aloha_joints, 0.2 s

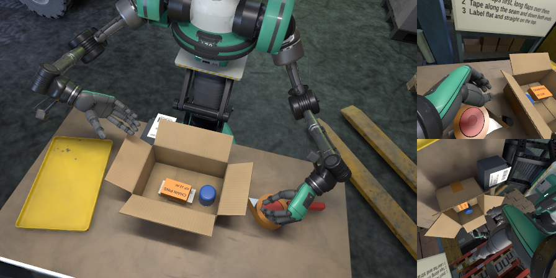R joints 50 45 -24 93 -71 90 3, 526 -146 267, 48 85 -20, -71 26 -65, 96, tips 15 -12 123, 21 106 124, 4 106 126, -13 107 122, -28 103 103. L joints 27 34 8 86 73 -75 10, 570 311 152, 1 -71 -70, -100 -2 0, 8, tips 15 -35 125, 21 -58 126, 4 -58 125, -12 -59 122, -28 -61 109. Torso joints 254. Base. Camera 881 155 875, -56 -8 -83, -25 96 8
[0.479, 0.600, 0.144, 1.497, 1.281, -1.302, 0.169, 0.08, 0.015, -0.035, 0.125, 0.021, -0.058, 0.126, 0.004, -0.058, 0.125, -0.012, -0.059, 0.122, -0.028, -0.061, 0.109, 0.867, 0.789, -0.424, 1.630, -1.232, 1.572, 0.050, 1.00, 0.015, -0.012, 0.123, 0.021, 0.106, 0.124, 0.004, 0.106, 0.126, -0.013, 0.107, 0.122, -0.028, 0.103, 0.103, 0.254, 0.000, 0.000, 0.000]

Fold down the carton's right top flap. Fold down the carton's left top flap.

[0.479, 0.600, 0.144, 1.497, 1.281, -1.302, 0.169, 0.08, 0.015, -0.035, 0.124, 0.021, -0.058, 0.125, 0.004, -0.057, 0.125, -0.013, -0.059, 0.122, -0.028, -0.061, 0.109, 0.841, 0.798, -0.416, 1.627, -1.186, 1.549, 0.181, 1.00, 0.015, -0.012, 0.123, 0.021, 0.105, 0.125, 0.004, 0.106, 0.126, -0.013, 0.107, 0.122, -0.028, 0.104, 0.103, 0.254, 0.000, 0.000, 0.000]
